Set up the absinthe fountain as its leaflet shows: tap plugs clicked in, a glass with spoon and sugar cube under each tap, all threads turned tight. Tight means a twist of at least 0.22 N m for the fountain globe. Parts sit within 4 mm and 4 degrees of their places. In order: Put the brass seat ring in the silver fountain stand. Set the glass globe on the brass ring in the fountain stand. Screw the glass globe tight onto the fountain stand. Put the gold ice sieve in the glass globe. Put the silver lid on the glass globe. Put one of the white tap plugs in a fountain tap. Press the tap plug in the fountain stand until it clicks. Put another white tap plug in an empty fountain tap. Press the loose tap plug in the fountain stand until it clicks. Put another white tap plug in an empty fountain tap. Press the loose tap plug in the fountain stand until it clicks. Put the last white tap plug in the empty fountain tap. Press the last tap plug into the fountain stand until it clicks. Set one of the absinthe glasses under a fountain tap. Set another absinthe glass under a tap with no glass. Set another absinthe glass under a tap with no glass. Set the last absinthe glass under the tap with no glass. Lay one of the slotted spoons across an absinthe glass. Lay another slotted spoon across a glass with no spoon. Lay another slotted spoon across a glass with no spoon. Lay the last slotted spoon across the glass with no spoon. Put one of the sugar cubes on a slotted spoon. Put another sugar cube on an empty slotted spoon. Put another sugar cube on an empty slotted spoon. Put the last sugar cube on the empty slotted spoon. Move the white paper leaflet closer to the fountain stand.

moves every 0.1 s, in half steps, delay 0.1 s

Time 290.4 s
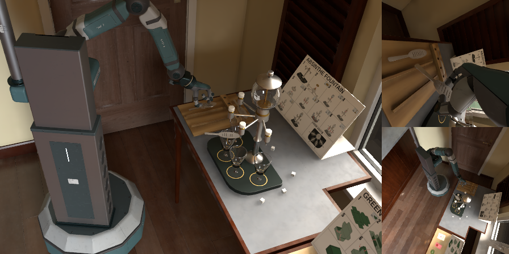C542 R526820645527589464580499560017t517524606i518568609m506544565e454692642

B456498535
B461498530
B467499526
R500500500 B473499520
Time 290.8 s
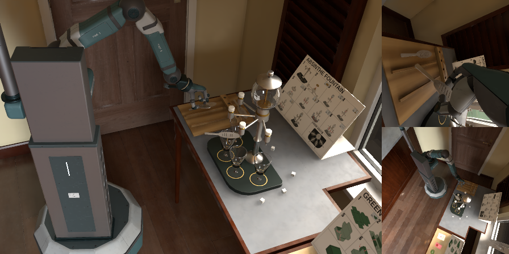C542 R522820642531589468573499568017t517524606i518568609m506544565e451692630

B480499515
R500500500 B487499511
B494499506
Ri500495497
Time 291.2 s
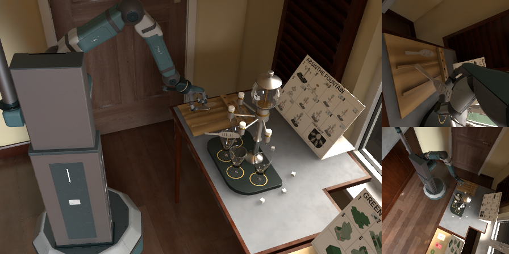C542 R521820639532589469571499571017t517524606i518568609m506544565e450692624

hold
hold
hold
hold
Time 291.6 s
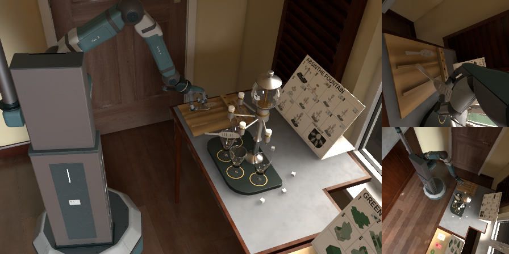C542 R521820640532589469570499571017t517524606i517568608m506544565e450692624

hold
hold
hold
R508492487502504500500 B500500500
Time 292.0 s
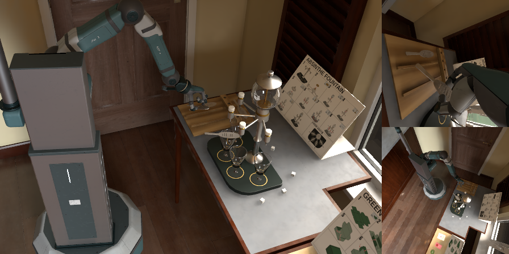C542 R521820640532589469570499571017t517524606i517568608m506544565e450692624

R518482471504510501500
R521472452509518503500
R523466438512526502500
R525466436512526500500
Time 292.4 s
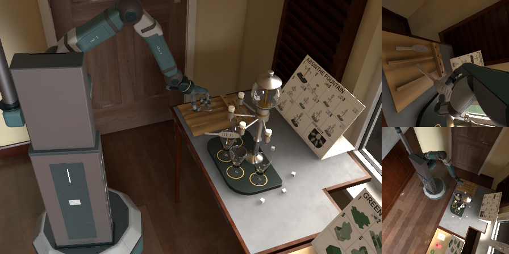C542 R524816633528591470577497563017t517524606i517568608m506544565e449690621

R528470441510522500500
R539474450504516499500
R552478456500508498500
R569482459493500497500
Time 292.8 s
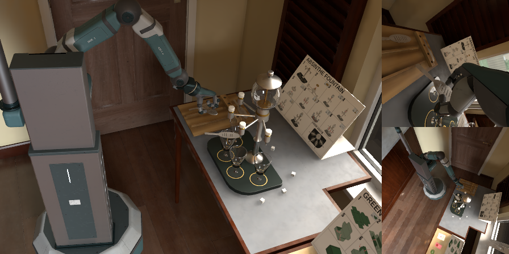C542 R532810621524593471586494551017t517524606i517568608m506544565e448687614

R584484465487494496500
R591488472483488494500
R586492479481484495500
R571494487481484495500
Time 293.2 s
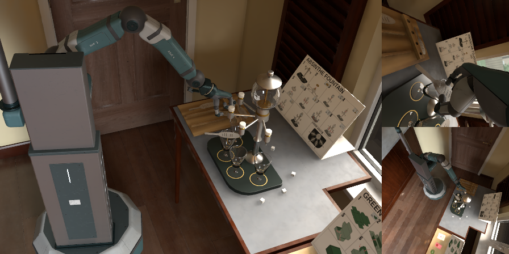C542 R550807614528589463583497556017t517524606i517568608m506544565e453694611

R551496492485488496500
R528498496491494497500
hold
R500498502500500498500
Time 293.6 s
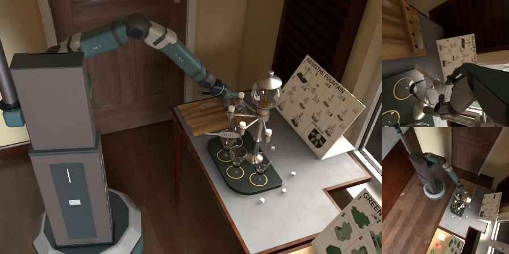C542 R560806613533585458578501562017t517524606i517568608m506544565e457701610

R498498502500500498500
hold
R500500500
R502502500500500502500t499501499
R502504502t499500500m500500501
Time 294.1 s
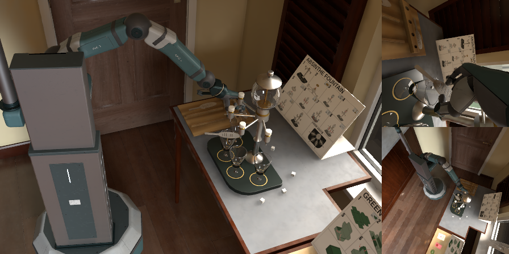C542 R560806613534584458578500562017t517524606i517568608m506544565e457700610

R502508502503504504500
R500510500505506503500i501496499m500500502
R500512500
R500512500i500498499
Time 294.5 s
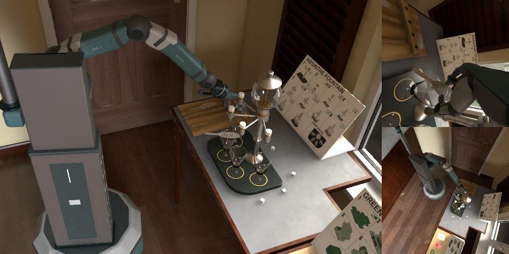C542 R560808613531586459579501561018t517523607i517567607m506544566e457702610

R500512500500500500500i500498499m500500501
R498512500
R498514500498498500500
R500514500498496498500
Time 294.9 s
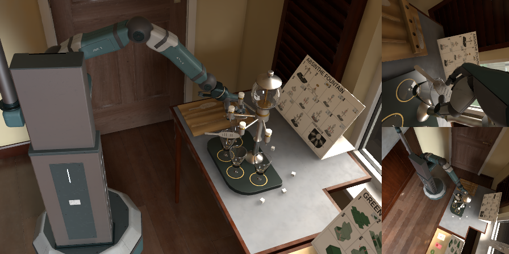C542 R560810613530586460580500561018t516523607i517567607m506544567e458704610

R500510500495494495500
R498510500493494495500
R500508500493494495500
R500508500495494495500
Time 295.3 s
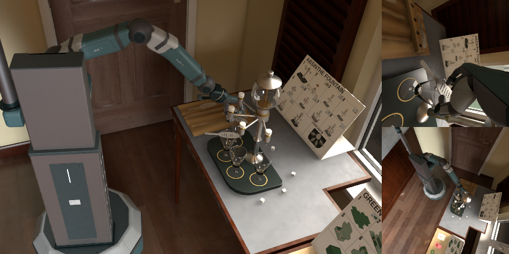C542 R560813613534584458577501563018t516523607i517567607m506544567e459705611

hold
hold
R500500500500500500500
hold
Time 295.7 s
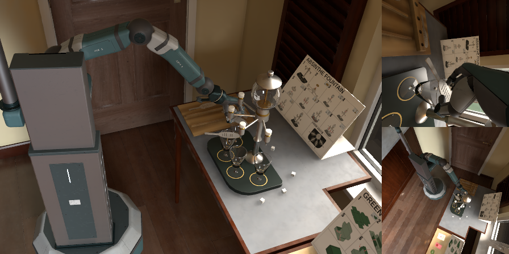C542 R560814613537582457576500565018t516523607i517567607m506544567e459706611

hold
hold
hold
R500502498
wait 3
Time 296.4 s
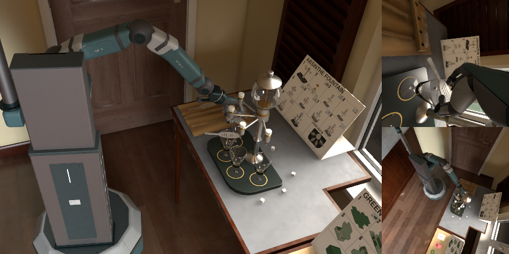C542 R560814613537582457576501565018t516523607i517568607m506544567e459706611

R500500500503504504500
R498500500507508505500
R498500500509508507500
R498498500509508507500
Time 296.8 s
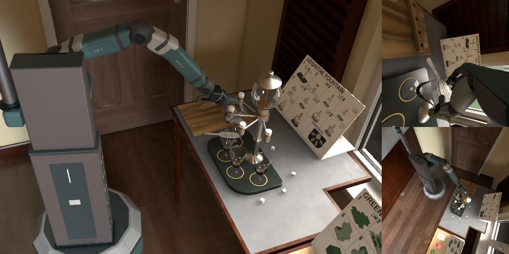C542 R560814613533585458578500563018t516523607i517567607m506544567e459706611

hold
R500500500502502502500
hold
hold
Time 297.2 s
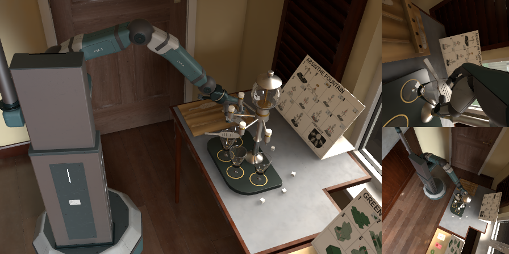C542 R560814613529587460580501560018t516523607i517567607m506544567e459706610

Rt500501499i500498500m500500501
Ri500499500m500500501
Rt500499500i500501500m500500499
Rt500496500i500503499m500500499
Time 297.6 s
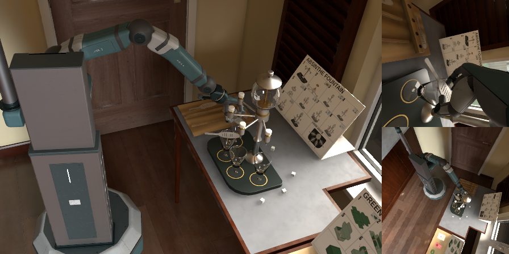C542 R560814613529587460580501560018t516523607i517568608m506544568e459706610

Ri500503500
Rt500498500i500504500m500500501
R500498500
R500482500
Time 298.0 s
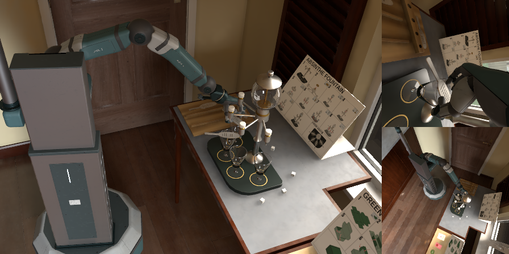C542 R560814613529587460580501560023t516520607i517572608m506544567e459706610

R498466500i499502500
R490464503m500500502
R481470507502502502500m500499504
R466480515505504505500m500499505
